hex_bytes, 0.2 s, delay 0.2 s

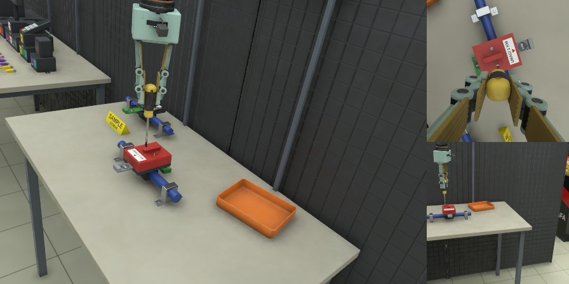R -126 378 945, 0 100 0, -97 0 -23, 32. Base. Camera 651, 7 47 88, 99 -16 0

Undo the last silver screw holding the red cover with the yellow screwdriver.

80180A83B7FB80378FFFF800800800
